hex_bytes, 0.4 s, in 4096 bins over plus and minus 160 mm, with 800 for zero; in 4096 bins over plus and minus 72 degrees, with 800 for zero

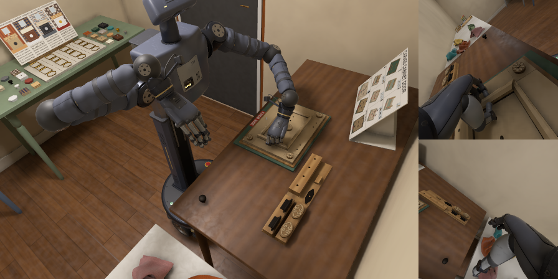R -120 600 607, 0 100 0, 79 0 -62, 96, tips 15 -12 123, 21 106 124, 4 106 125, -13 107 122, -28 104 102. L 186 1018 910, 0 100 -2, 60 2 80, 4, tips 18 -33 106, 19 -59 108, 7 -45 63, -10 -43 56, -22 -42 51. Base. Camera 1052, -8 72 68, 99 11 0

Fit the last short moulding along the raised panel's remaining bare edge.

80080080080080080000080080080080080080080080080080080080080080080080481F836800800800FFF800800800800800800800800800800800800800800800800800800
